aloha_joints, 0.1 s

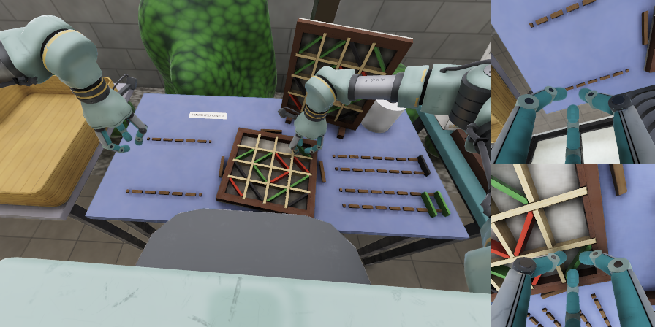R joints 89 28 -112 87 -112 78 -89, 530 -152 40, -1 1 -100, 59 -81 -2, 23, tips 0 -20 147, 16 9 146, -17 9 146. L joints 98 65 -99 119 -121 105 -57, 413 328 176, 0 0 -100, 21 -98 0, 21, tips 0 18 147, 17 -9 147, -16 -9 147. Torso joints 381. Base. Camera 92 6 602, 54 4 -84, 7 -100 0
[1.710, 1.126, -1.722, 2.070, -2.108, 1.838, -1.002, 0.15, 0.000, 0.018, 0.147, 0.017, -0.009, 0.147, -0.016, -0.009, 0.147, 1.546, 0.486, -1.961, 1.526, -1.948, 1.369, -1.553, 0.16, 0.000, -0.020, 0.147, 0.016, 0.009, 0.146, -0.017, 0.009, 0.146, 0.381, 0.000, 0.000, 0.000]

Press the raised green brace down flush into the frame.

[1.711, 1.125, -1.722, 2.068, -2.107, 1.839, -1.003, 0.14, 0.000, 0.018, 0.147, 0.016, -0.009, 0.147, -0.016, -0.009, 0.147, 1.552, 0.496, -1.958, 1.535, -1.936, 1.374, -1.557, 0.20, 0.000, -0.020, 0.147, 0.021, 0.012, 0.149, -0.019, 0.012, 0.149, 0.381, 0.000, 0.000, 0.000]
